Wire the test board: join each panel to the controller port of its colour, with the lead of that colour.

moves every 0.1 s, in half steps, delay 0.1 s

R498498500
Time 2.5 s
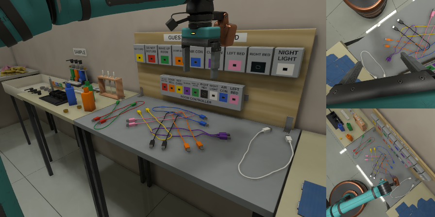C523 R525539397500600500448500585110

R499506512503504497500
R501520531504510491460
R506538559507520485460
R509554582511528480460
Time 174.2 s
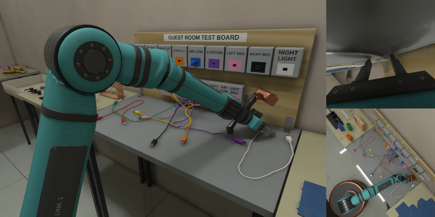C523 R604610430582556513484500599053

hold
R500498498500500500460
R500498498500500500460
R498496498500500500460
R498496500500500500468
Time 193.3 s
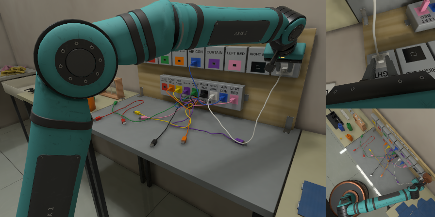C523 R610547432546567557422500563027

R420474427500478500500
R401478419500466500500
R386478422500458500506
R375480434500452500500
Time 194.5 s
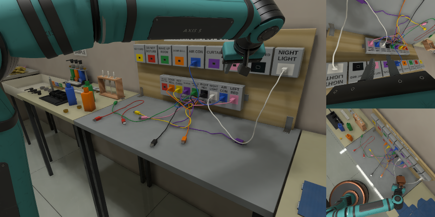C523 R554543420501568574400501500033

R364520560500450500500
R364522560500450502500
R364520560500450502500
R366520561500450502500
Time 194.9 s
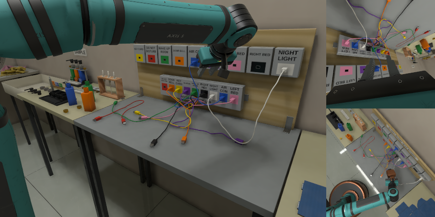C523 R533546430481568571404501473033

R366522559500450500500
R366522559500448500500
R365520556500448500500
R367520557500450502500
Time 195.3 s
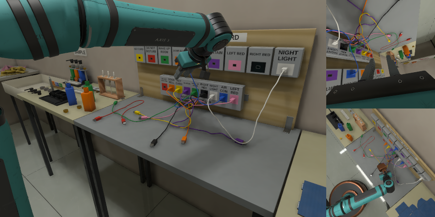C523 R511550439462568563415501448033

R367522557498450502500
R367522555498450502500
R369522555500450502500
R373526556500450502500
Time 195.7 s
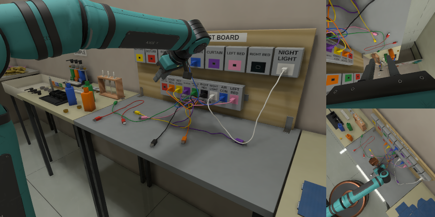C523 R490554448446568549432500426033

R378534559500450500500
R396554563500450500500
R414572565500450500500
R443594565500450502500
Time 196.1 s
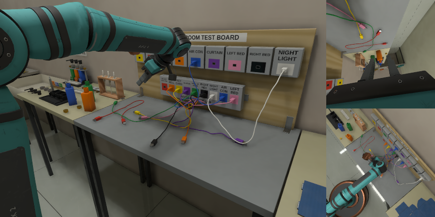C523 R472560458435569533455501411033

R465606564500454502500
R490616563500464502500
R506618559500476500500
R517614555
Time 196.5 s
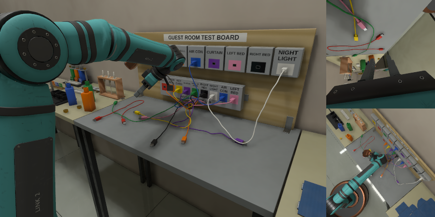C523 R466578469429568516478500402033

R522602548500494500500
R521578535
R516554522
R510530510
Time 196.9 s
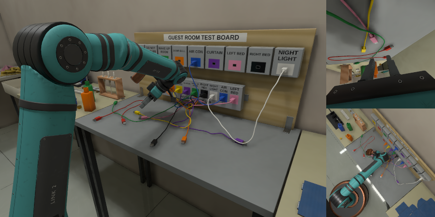C523 R470595477428568513482500402033

hold
R502504502
hold
hold
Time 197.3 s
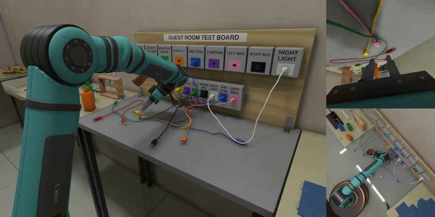C523 R471597478428568513482500402033

hold
hold
R488518499502500502493
R478542499503498507500
R473562502502498509500
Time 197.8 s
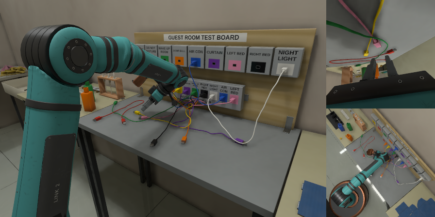C523 R470598478428568513482500402026

R477568501502496509500
R490554500
R505536497
R513518497
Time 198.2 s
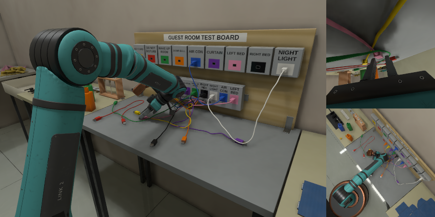C523 R467609479425564513484500401026

R517506496
R513502497
R511502498
hold
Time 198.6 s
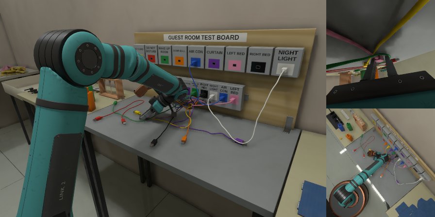C523 R469610478424564513484500401026

R502502498500500498474
hold
R500502498500500498500
hold
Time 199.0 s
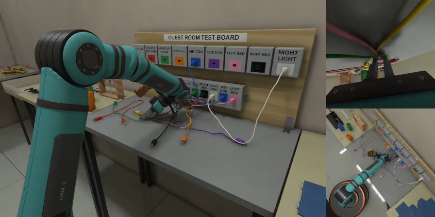C523 R469610478424564513484500401016

hold
hold
R494484501
R485464501
R475436503
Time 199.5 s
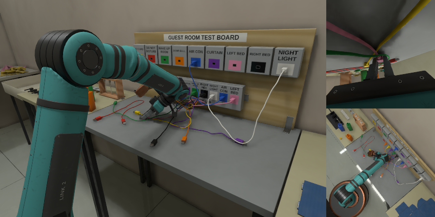C523 R469609479424564512484500401016

R467416503500502500500
R470410508500510500500
R479414512500522500500
R490424518502534500500
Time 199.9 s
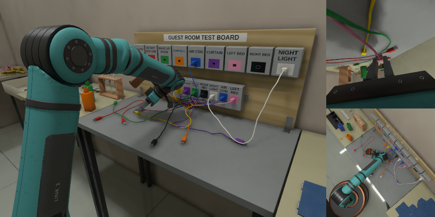C523 R465597480425565514481500402016

R495430521502542500500
R501434525502546500500
R503436523502548500500
R505438522502548500500
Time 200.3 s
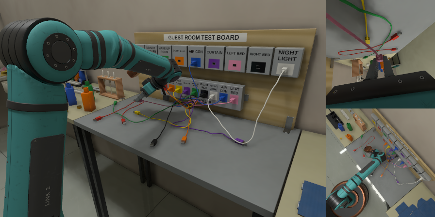C523 R464585484431565533456500410016

R504442519502544500500
R503456515500534500500
R502468511500524500500
hold
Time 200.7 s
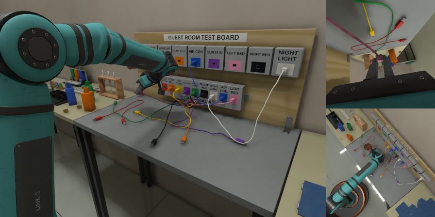C523 R465578487439564546440500420016

hold
R500494498
hold
hold
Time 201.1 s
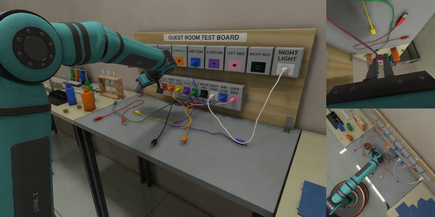C523 R465577488441564548437500423016

hold
hold
R499496496
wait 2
R514482491500508500500
R534468483500518500500
R557452474500530500500
R575446467502538498500
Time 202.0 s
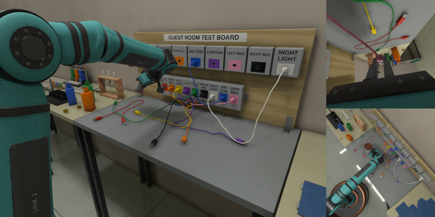C523 R467575487442564550434500425016

R588446464502544498500
R595448461500546498500
R597456458500548500500
R600460456500548500500
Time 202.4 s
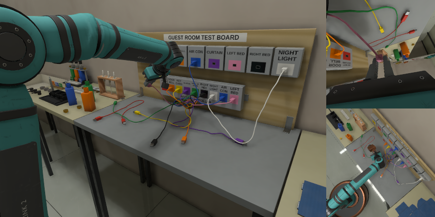C523 R480567482455564562419500441016

R600464454500550500500
R603466453500550498500
R605468451500550498500
R605468451500548498500
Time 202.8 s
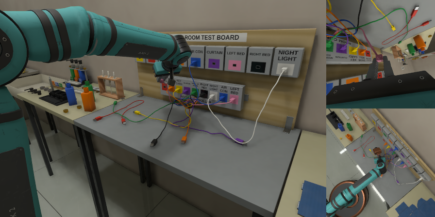C523 R496561475473564572406499465016

R605468449500548498500
R605470449500548498500
R605470449500550498500
R605470449500550498500
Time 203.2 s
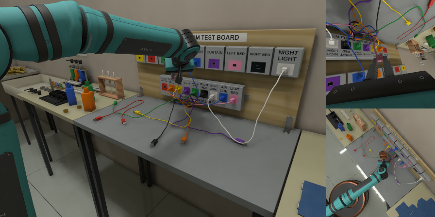C523 R513557467493564577400500491016

R605468449500550498500
R605468449500548498500
R608470454500548498500
R609472461500548500500
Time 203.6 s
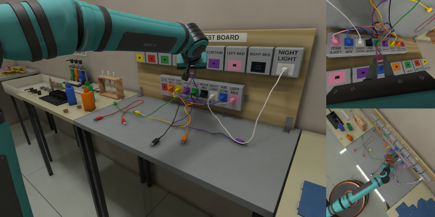C523 R530552459514564576402500519016

R611476471498548500500
R611476481498548498500
R608480493498546498500
R603482504500544498500
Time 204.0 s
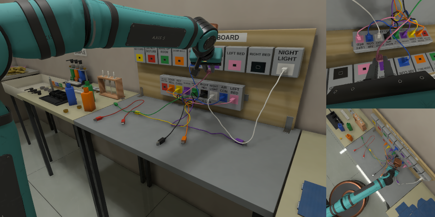C523 R551548454536564568412500547016

R593488514500534498500
R580490520500524498500
R559494519
R538494514
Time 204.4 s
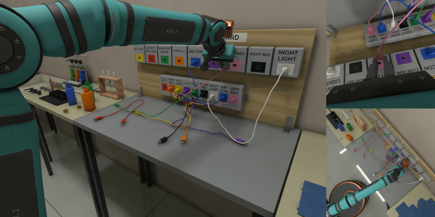C523 R564547456547564561421500561016

R521496509
hold
hold
hold
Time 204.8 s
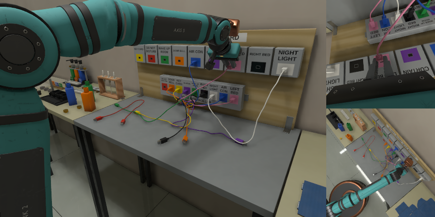C523 R569547459549564559422500563016

hold
hold
hold
hold
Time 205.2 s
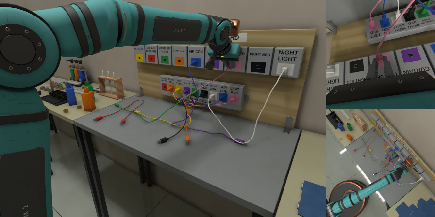C523 R570547459549564560422500563016

R500496500
R505496505
R511498515
R520498523
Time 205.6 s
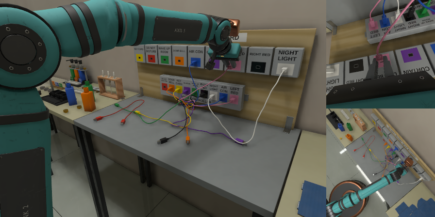C523 R570547459549564560422500563016

R523498528
R523496528502500498500
R520498523
R515496518
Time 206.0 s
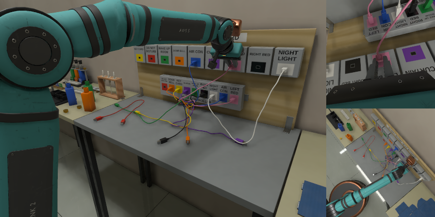C523 R573547463549564560422500563016

R512496513
R510496510503502497500
hold
hold
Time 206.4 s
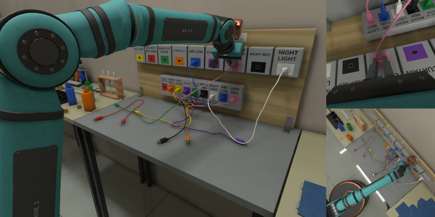C523 R574547465548564560423500563016

hold
hold
R507496508
R508496508
R508496510
hold
hold
R503496503
R498496498500500498500
R497496495
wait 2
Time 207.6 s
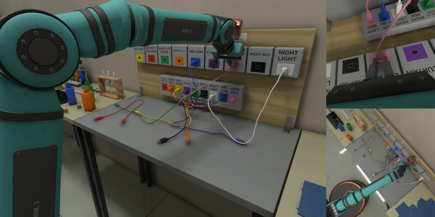C523 R574547465548564560422500563016

R497496497500502500511
hold
hold
hold
